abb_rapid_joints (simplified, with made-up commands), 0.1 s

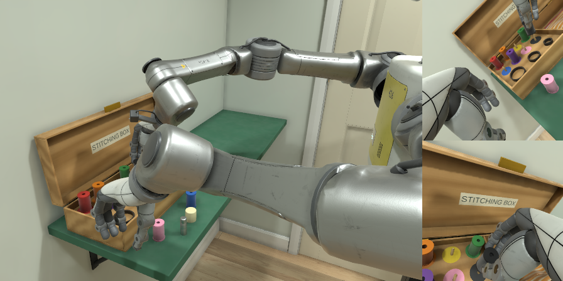R joints 101 4 -81 50 -120 89 -65, 704 172 120, 19 13 -97, 72 -69 5, 20, tips 16 33 134, 25 70 135, 7 69 135, -11 65 131. L joints 44 99 -57 127 61 -37 40, 577 424 117, 10 4 -99, -95 31 -8, 38, tips 14 -24 134, 25 -77 135, 7 -78 135, -11 -79 132. Torso joints 622. Base. Camera 297 808 498, 29 -87 -39, -95 -32 3
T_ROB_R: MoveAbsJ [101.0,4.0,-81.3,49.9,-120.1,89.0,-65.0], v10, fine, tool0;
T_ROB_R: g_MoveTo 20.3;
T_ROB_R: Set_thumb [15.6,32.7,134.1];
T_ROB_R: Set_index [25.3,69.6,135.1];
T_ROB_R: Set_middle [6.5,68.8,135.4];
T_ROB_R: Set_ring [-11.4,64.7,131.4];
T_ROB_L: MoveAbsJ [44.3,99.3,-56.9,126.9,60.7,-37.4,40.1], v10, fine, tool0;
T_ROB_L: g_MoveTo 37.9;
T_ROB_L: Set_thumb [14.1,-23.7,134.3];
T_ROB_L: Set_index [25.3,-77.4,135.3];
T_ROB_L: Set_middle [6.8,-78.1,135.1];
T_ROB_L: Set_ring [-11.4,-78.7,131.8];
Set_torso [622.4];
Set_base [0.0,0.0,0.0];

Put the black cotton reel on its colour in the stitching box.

T_ROB_R: MoveAbsJ [100.7,3.7,-81.5,49.6,-120.3,88.7,-64.9], v30, fine, tool0;
T_ROB_R: g_MoveTo 5.7;
T_ROB_R: Set_thumb [15.6,42.4,131.6];
T_ROB_R: Set_index [24.6,63.6,133.2];
T_ROB_R: Set_middle [6.4,66.6,133.8];
T_ROB_R: Set_ring [-11.4,65.5,131.4];
T_ROB_L: g_MoveTo 38.1;
T_ROB_L: Set_thumb [14.3,-23.4,134.3];
T_ROB_L: Set_index [25.3,-77.5,135.3];
T_ROB_L: Set_middle [6.8,-77.3,135.0];
T_ROB_L: Set_ring [-11.4,-78.3,131.8];
Set_base [-0.1,0.0,0.0];
